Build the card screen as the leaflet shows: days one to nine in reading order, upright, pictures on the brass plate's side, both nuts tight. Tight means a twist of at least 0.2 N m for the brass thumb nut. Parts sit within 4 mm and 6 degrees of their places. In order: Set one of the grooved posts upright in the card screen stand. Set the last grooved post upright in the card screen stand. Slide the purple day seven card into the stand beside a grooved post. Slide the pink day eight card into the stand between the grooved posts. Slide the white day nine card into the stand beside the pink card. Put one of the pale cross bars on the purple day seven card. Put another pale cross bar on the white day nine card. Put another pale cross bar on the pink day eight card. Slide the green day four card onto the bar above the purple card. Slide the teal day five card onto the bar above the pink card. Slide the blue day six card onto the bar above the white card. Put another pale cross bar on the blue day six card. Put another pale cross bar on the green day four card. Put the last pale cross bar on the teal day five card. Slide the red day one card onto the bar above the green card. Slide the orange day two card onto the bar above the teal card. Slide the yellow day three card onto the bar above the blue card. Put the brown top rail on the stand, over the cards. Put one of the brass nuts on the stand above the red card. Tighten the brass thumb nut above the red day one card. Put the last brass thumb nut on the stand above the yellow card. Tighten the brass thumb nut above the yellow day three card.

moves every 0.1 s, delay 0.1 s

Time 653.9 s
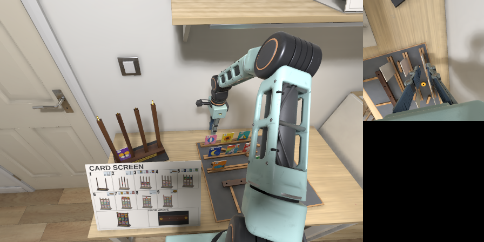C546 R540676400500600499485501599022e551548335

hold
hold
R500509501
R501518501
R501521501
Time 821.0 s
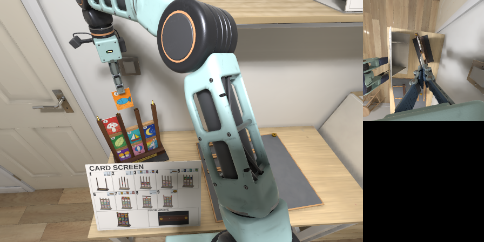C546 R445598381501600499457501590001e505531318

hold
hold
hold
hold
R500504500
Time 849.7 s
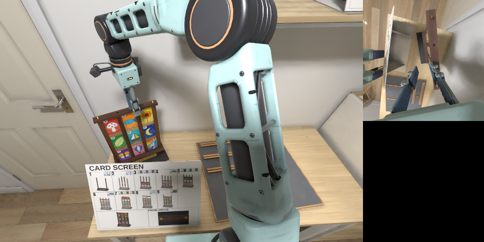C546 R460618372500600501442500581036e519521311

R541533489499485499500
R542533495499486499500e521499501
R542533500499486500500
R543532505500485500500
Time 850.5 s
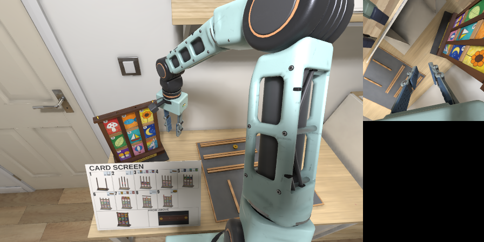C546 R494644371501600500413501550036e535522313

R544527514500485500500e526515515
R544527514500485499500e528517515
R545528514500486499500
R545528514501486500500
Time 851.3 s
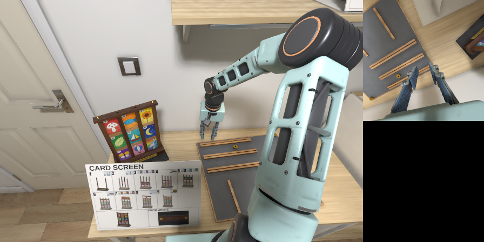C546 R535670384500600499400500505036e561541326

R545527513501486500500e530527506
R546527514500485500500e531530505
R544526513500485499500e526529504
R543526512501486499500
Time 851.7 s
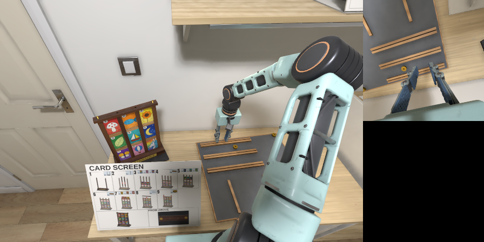C546 R552680389500600499401499485036e570550329

R540524512501488500500
R534520510501490500500
R526516508501491499500
R518511506501493499500
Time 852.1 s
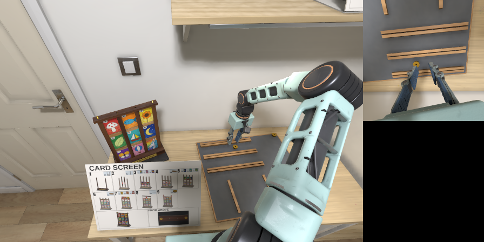C546 R569690394499600499406499467036e580563330

R512507504500496499500
R506503502
hold
hold
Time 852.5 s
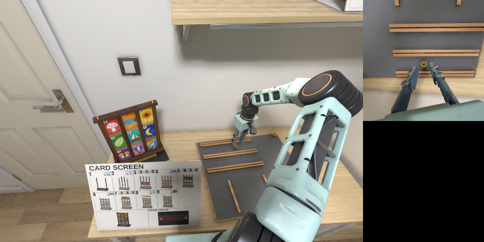C546 R575694396500600499408500460036e582567330

hold
hold
R499510500
R499519500
R499523500501499501500
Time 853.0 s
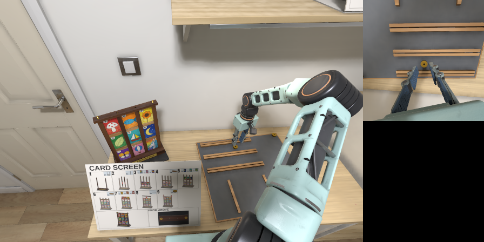C546 R575695396501600499408500461036e582568331

R499520501
R500516500
R499511500
hold
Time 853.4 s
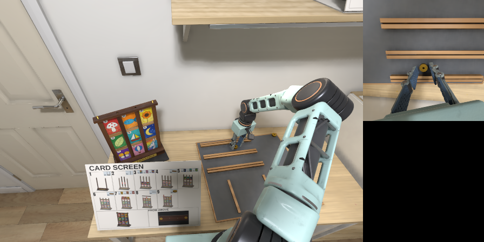C546 R575705396500600500408500460036e582575333

R500501500
hold
hold
R500500500500500500464
hold
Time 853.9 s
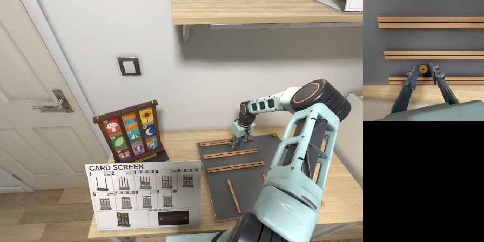C546 R575705396500600500408500460036e582575333

hold
hold
hold
hold
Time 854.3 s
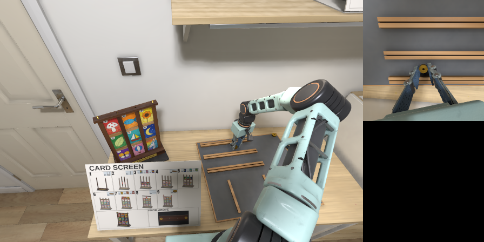C546 R575705396500600500408500460025e582575333

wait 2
R501487500e503492496
R499473500500499500500e503483493
R491466498500493500500e500477492
R482469495499486500500
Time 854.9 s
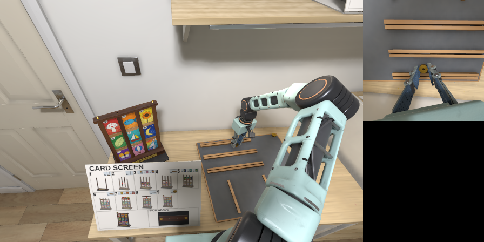C546 R574698396500600500409500458025e583571331

R475471493499482500500
R470475492499481500500
R468477492500481500500
R467479491500481500500
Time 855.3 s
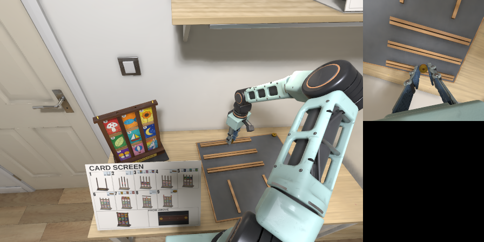C546 R563686393500600500424500435025e580560328

R466480490499481500500
R466480491499482500500e493487497
R466480491499482500500
R467481491500481501500
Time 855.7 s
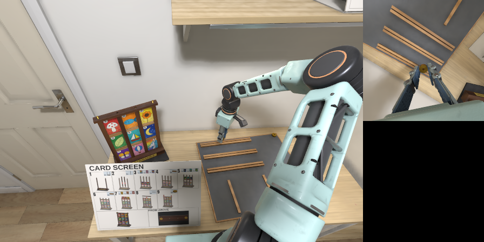C546 R548677389501600500445500417025e576552327

R465481491500481501500
R466481491499482500500
R466482490499481500500
R466482491500481500500e492493499
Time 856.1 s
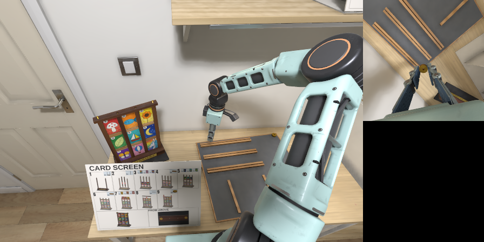C546 R532668384500600500474500403025e570545325

R465482490500481500500
R465482491499481500500
R464482490499481501500
R465482490500481501500
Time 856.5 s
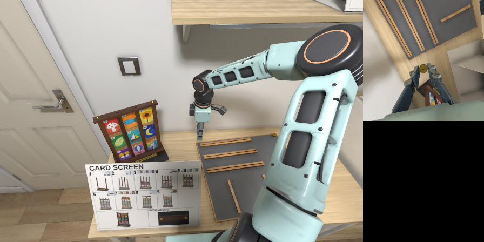C546 R518661381501600500500500400025e567543325

R466482490500481500500
R465482491499482500500
R465482491499482500500e489499505
R465482490500481500500e489500505
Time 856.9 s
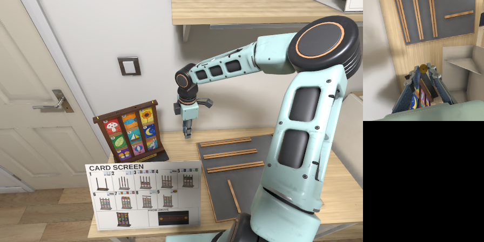C546 R503653376500600499527499404025e561540326

R465482490500481500500
R465482491500481501500
R466482491500481501500
R466482490500482500500
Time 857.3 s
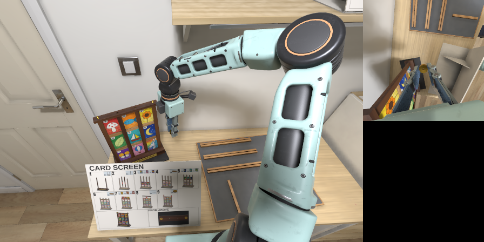C546 R488645372500600500554500416025e556540328

R464481490500481500500
R465481491500481500500
R467482492499482500500e483505508
R466482492500482500500e482506508
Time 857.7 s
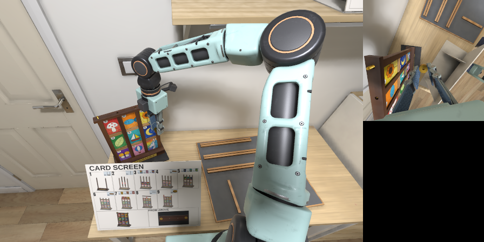C546 R473637368501600500576499434025e548539330

R465481492500481500500
R465480491500481500500
R465481492500481500500
R465481493500481501500
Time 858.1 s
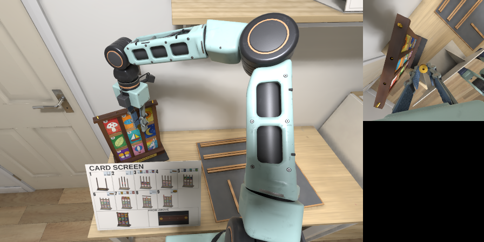C546 R456627364501600500592499462025e536541333

R465482494500481501500
R465482496500481500500
R463483498500481500500e469511506
R463485500500482500500e467513505
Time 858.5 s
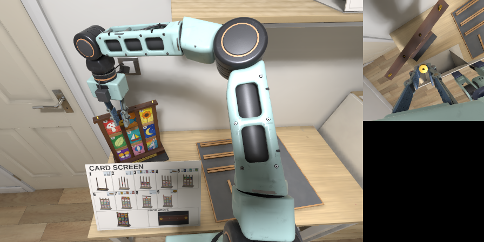C546 R443620362501600499599499486025e527543334

R464487502501482501500
R467489504501483501500
R472491505501486500500
R477494505500489500500
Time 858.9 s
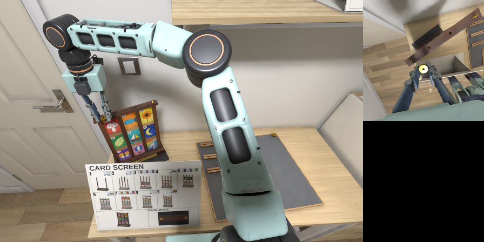C546 R428615363501600499599500512025e512548335

R483496504500492501500
R490497503501495501500
hold
R499499500
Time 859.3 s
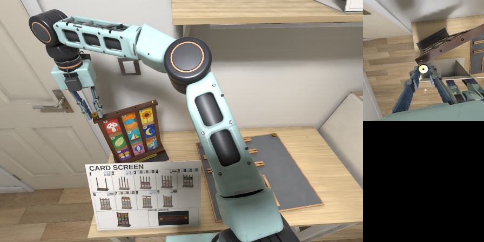C546 R421613365500600500597500523025e503552334

R500500500500500500500
hold
hold
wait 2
R498503506
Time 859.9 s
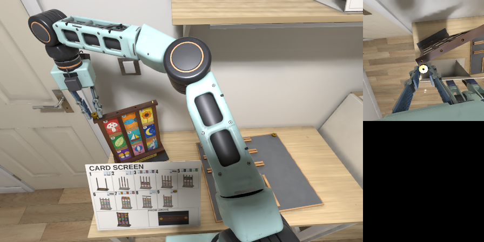C546 R421613365500600500597500523025e503552334

R496506512
R496508511
R498507506
R500505502
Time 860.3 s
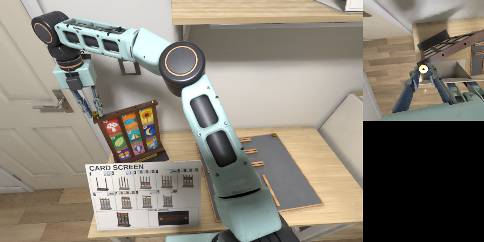C546 R420615368500600499597500523025e500554334

R500504500500499500500
R500504500
R500504500
hold
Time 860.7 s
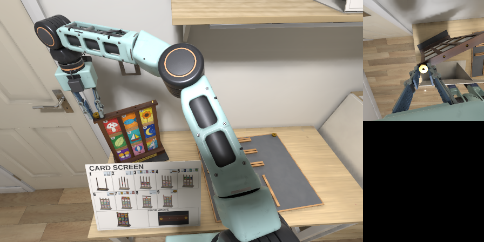C546 R420617369501600499597500524025e500555335

R500501500
hold
hold
R500500500500501500500
R500501500500503500500
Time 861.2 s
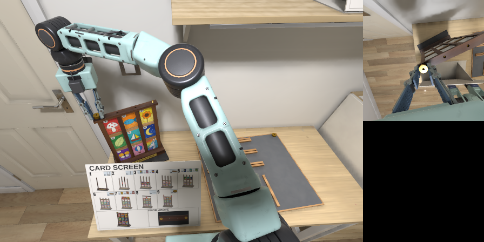C546 R420618369500600499597500524025e500555335

R500502500500508500500
R500502500500523500500
R500501500500538500500
R500501500500545499500
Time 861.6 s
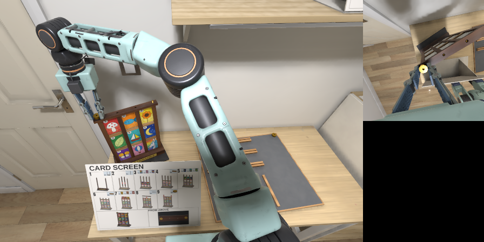C546 R420618369500600499600500507025e500554335

R500501500500546499500
R500501500500545500500
R500500500500545500500
R500500500500546499500
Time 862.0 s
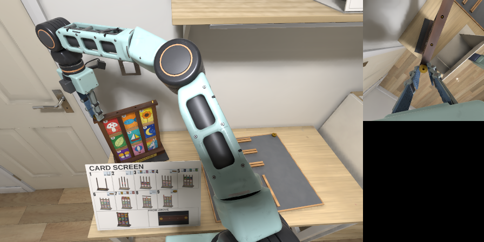C546 R420618369500600499582499443025e499551332

R500500500500546499500
R500500500500546500500
R500500500500546500500
R500500499500546500500
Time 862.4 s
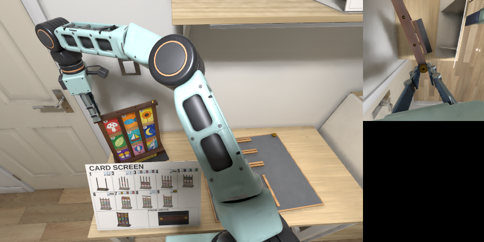C546 R420618369500600499527499404025e498548330

R500500499500545500500
R500500499500545500500
R500500499500545499500
R500500499500546499500
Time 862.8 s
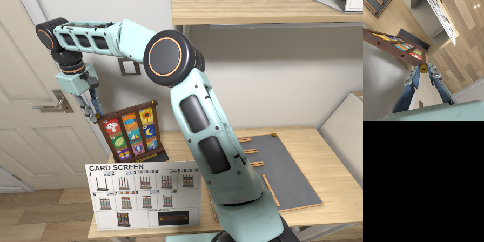C546 R420619369500600500459500409025e496545327

R499499499500546500500
R499499499500545500500
R499499499500545500500
R499499499500545500500
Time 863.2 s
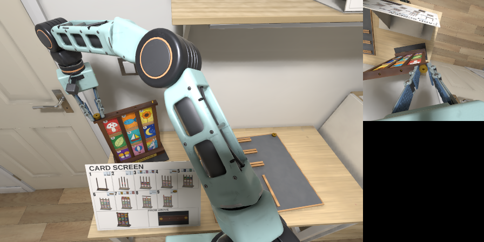C546 R420619369501600500410501456025e494543323

R499499499500546500500
R499499499500545500500
R499499498500545500500
R499499499500546500500
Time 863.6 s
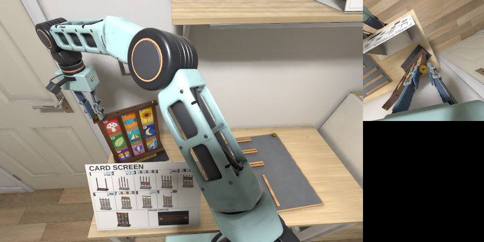C546 R420619369501600499403501523025e492541320

R499499499500545500500
R499499499500546499500
R499499499500546500500
R499500499500546500500
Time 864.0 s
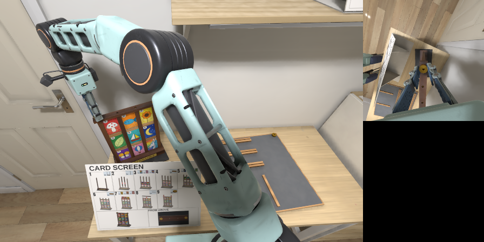C546 R420619369501600499439501580025e489540317

R499500500500545500500
R499500500499545500500
R499500500499541500500
R499499500500525500500
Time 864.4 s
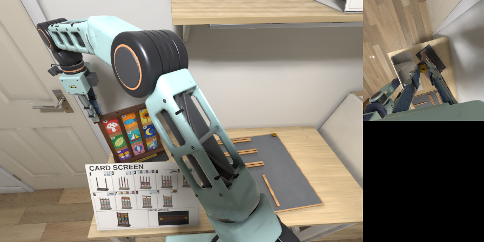C546 R420619369500600498504502600025e487539315

hold
R499499500500501500500
hold
hold
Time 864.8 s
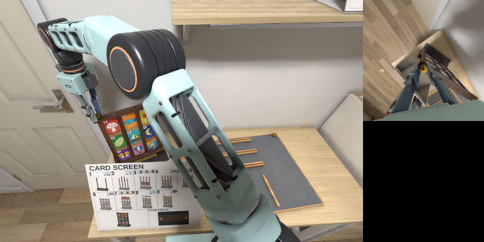C546 R420619369501600498526502596025e486538314

R499499500500489500514
R499499500500475500509
R500500501500460500500
R501501501500448501500
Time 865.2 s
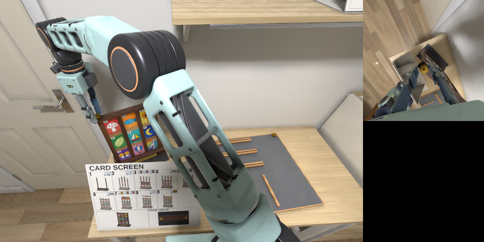C546 R420618369501600498501502600035e486539314

R501501501500443501500
R500500500500442500500e507504510
R500500500500441500500
R500500501500441500500
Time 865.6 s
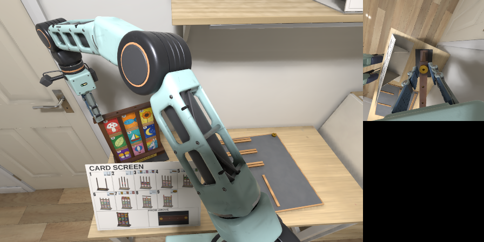C546 R420619369501600499426502567034e489540318

R501500499500441500500
R500500499500442500500
R500500500500441500500
R500500501500441500500e506506509
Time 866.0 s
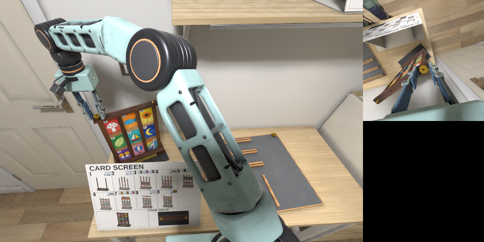C546 R420619369502600500401502484034e491541320

R500500500500442500500
R500500500500442500500
R500500500500442500500
R500500500500442500500
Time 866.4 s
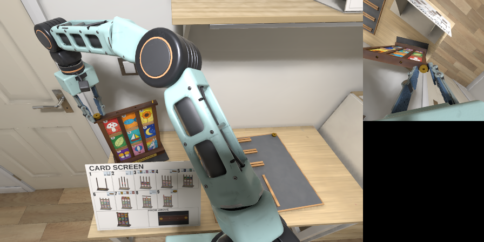C546 R420618369501600501450501413034e494543324

R500500500500442500500e506507510
R500500500500442500500
R500501501500442500500
R500500500500442500500
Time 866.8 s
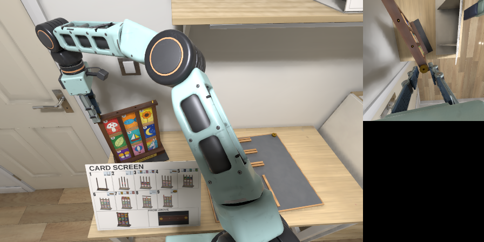C546 R420618369500600501534500406034e497545327

R500500500500441500500
R500500500500442500500e505509509
R499500500500441500500
R500500500500441500500
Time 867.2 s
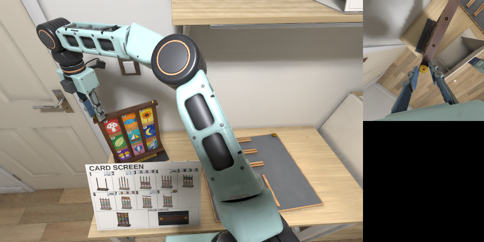C546 R420619369500600500594500467034e499548331

R500500499500442500500
R500500499500442500500e503511507
R500501500500442500500
R500501501500446500500
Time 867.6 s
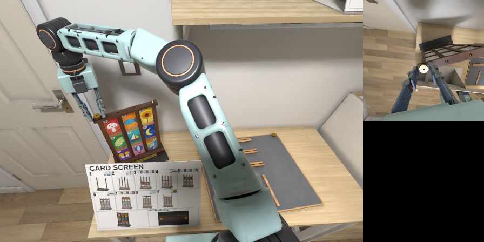C546 R420619369500600499579501562034e500554334

R500500500500467500500
R500500500500487500500
hold
hold
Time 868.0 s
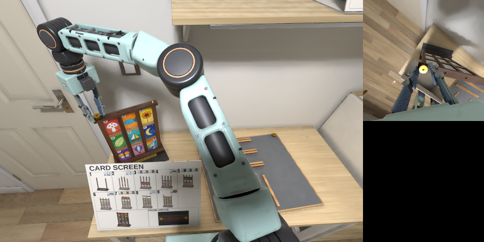C546 R420619369500600499557501582034e500555335

R500500499500511500466
R500500498500523500500
R500499499500537500500
R499500499500549500500e500494496
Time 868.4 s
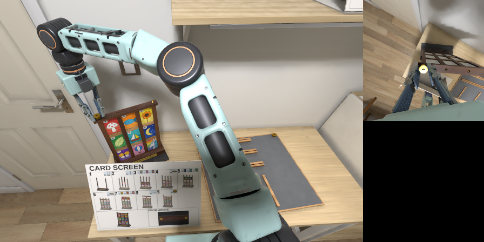C546 R420619369500600499574501567024e500554334

R499499499500555500500
R500499499500556500500
R500499499500556500500
R500499499500556500500e498494495
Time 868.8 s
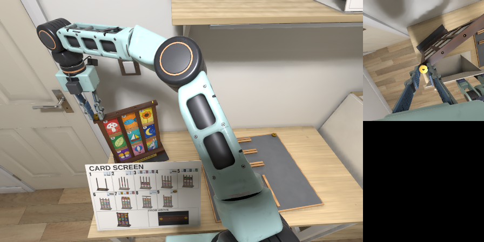C546 R420619369500600500600500491023e500550332

R500499499500555500500
R500499499500556500500
R500499499500556500500
R500499499500556500500
